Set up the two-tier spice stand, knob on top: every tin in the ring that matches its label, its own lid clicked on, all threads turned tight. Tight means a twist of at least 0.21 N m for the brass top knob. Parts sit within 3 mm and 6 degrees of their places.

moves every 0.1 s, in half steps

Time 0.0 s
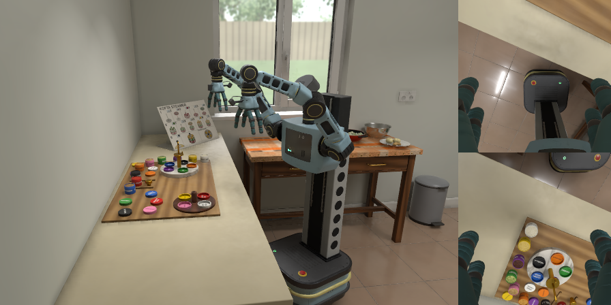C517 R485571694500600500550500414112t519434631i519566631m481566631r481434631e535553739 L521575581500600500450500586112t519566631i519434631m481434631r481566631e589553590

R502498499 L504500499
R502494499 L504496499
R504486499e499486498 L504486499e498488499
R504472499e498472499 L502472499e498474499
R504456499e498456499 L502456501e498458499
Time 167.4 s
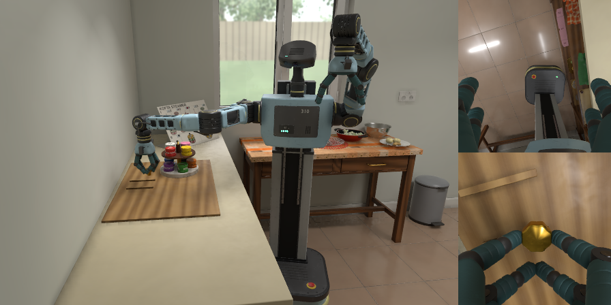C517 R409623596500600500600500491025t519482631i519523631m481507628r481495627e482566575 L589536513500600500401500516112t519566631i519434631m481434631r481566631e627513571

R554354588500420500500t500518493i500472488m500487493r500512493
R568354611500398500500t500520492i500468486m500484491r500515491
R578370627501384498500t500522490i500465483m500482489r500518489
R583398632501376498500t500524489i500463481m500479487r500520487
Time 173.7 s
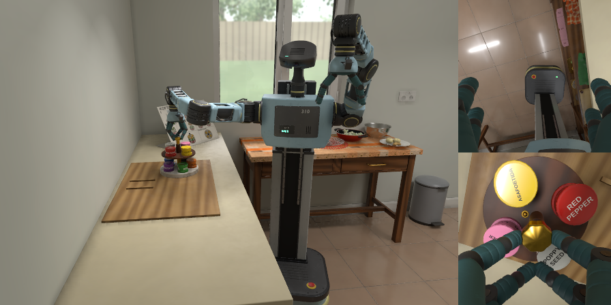C517 R435602652501600500408500461024t519482631i519522631m481506627r481496627e470559586 L590536513500600500401500516112t519566631i519434631m481434631r481566631e627514571

R526500503500642500500
R528500498500644500500
R525500493500644500500
R522500488501638498500
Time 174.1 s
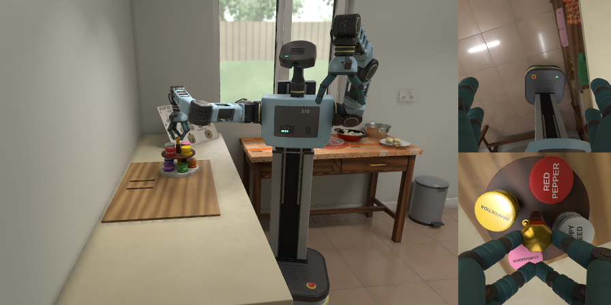C517 R439602652500600499408500539024t519482631i519522631m481506627r481496627e471560585 L589536513500600500401500516112t519566631i519434631m481434631r481566631e627514571

R518500489501618498500
R513500491501590498500
R510500495500556500500
hold
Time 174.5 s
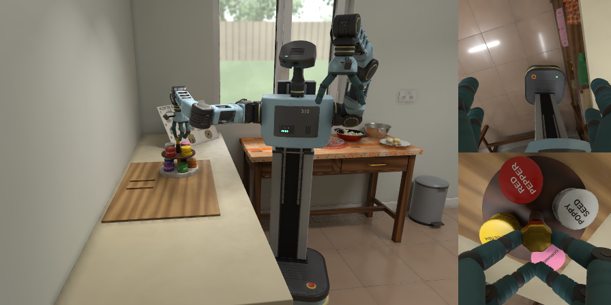C517 R441602650500600500442500582024t519482631i519523631m481506627r481496627e473562583 L589536513500600500401500516112t519566631i519434631m481434631r481566631e627514571

hold
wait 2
Rt500523490i500463480
R503498503500500500500
hold
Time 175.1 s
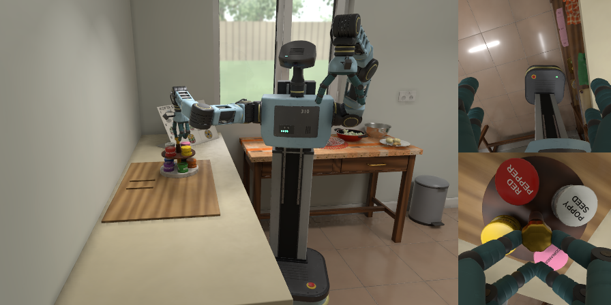C517 R441602649500600500447500585024t519482631i519523631m481506627r481496627e473562582 L589536513500600500401500516112t519566631i519434631m481434631r481566631e627514571

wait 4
Rm500480487r500519487
Rm500481487r500518487
Rt500516494i500472488m500487492r500513492
R503500503500496500500t500505499i500491498m500498498r500502498
R503500503500492500500t500499500i500501500m500504500r500496500
R503502505499482498500t500497500i500503500m500506501r500494501
R500502508499468498500t500495500i500505500m500509501r500491501
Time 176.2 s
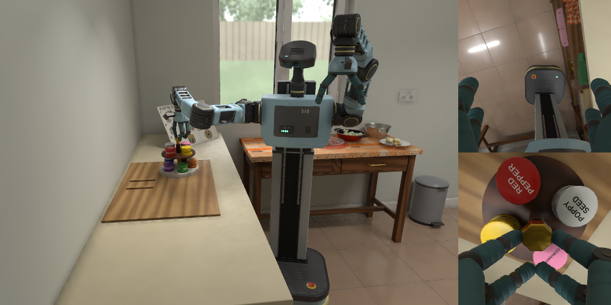C517 R441602650500600500443500582029t519480631i519525632m481509627r481492626e473562583 L590536513500600500401500516112t519566631i519434631m481434631r481566631e627514571

R495500511500444500500t500492499i500507499m500515502r500484503
R490498512500418500500t500495500i500505500m500514503r500485504
R485498510499392502500t500498500i500499500m500511503r500488503
R481498507500374500500i500496500r500493502
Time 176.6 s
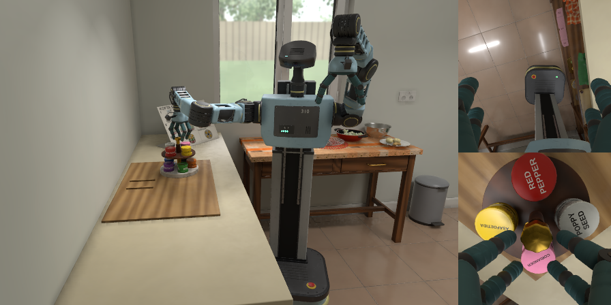C517 R439603651501600500416501554040t519474631i519530631m481523630r481478630e472560584 L589536513500600500401500516112t519566631i519434631m481434631r481566631e627514571

R479498502499364502500
R480498496499358502500i500497500
R483498493500356500500
R489498488500356500500
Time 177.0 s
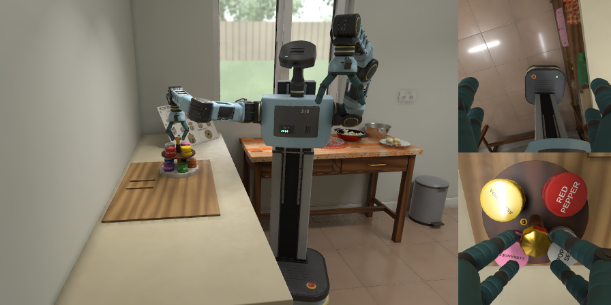C517 R436603651500600500402500479035t519474631i519526631m481526631r481474631e472556585 L589536513500600500401500516112t519566631i519434631m481434631r481566631e627514571

R493498488500356500500e510484495
R498498487499354502500
R501498488499354502500
R505498489500354500500
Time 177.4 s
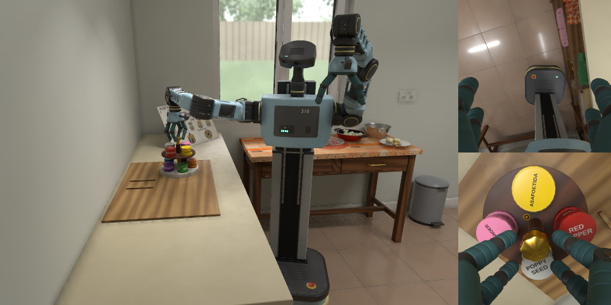C517 R435602648500600500448500414035t519474631i519526631m481526631r481474631e474552584 L589536513500600500401500516112t519566631i519434631m481434631r481566631e627514571

R509498492500356500500
R510498495500356500500
R509498498500356500500
R506498502500356500500
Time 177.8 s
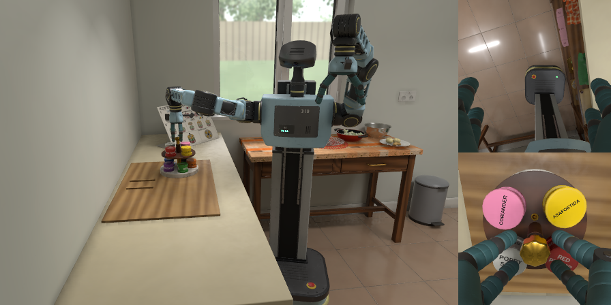C517 R436602647500600500526500404035t519474631i519526631m481526631r481474631e476548583 L589536513500600500401500516112t519566631i519434631m481434631r481566631e627514571

R504498501500356500500
R504498501500356500500
R503498503500354500500
R503498503500354500500
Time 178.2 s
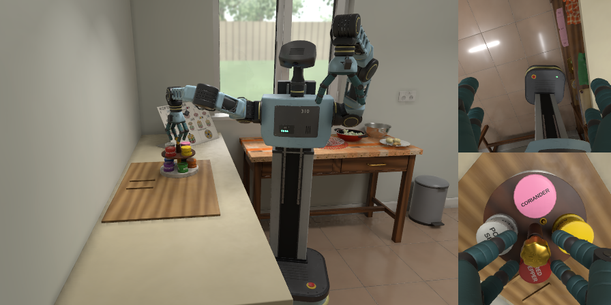C517 R436602647500600500588500453035t519474631i519526631m481526631r481474631e478542584 L589536513500600500401500516112t519566631i519434631m481434631r481566631e627514571

R502498501500354500500
R502498501499356502500
R502498501498356501500
R503498503500356500500
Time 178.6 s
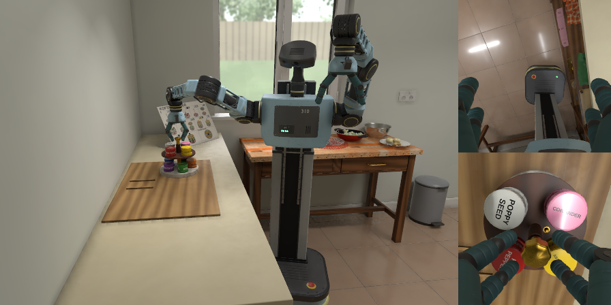C517 R436602647500600500595500532035t519474631i519526631m481526631r481474631e480534587 L589536513500600500401500516112t519566631i519434631m481434631r481566631e627514571

R503498503500356500500
R501498502500354500500
R502498501499354502500e518458526
R502498501499360502500
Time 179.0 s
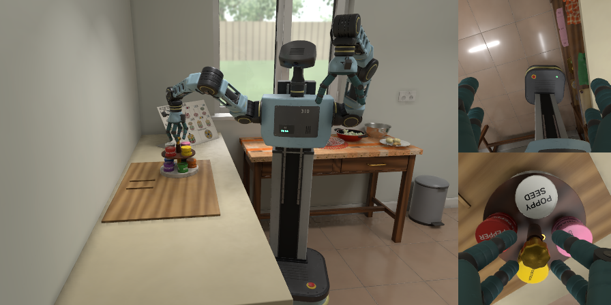C517 R436602647501600500542500591035t519474631i519526631m481526631r481474631e483527591 L589536513500600500401500516112t519566631i519434631m481434631r481566631e627514571

R502498501499384502500
R502498501500414500500
R501498502500448500500
hold
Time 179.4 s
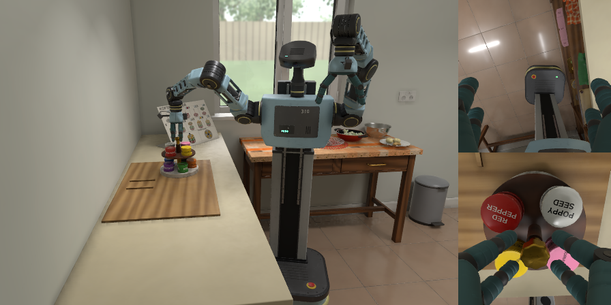C517 R436602647500600500488500599035t519474631i519526631m481526631r481474631e485522595 L590536513500600500401500516112t519566631i519434631m481434631r481566631e627514571

hold
hold
R504500501
hold
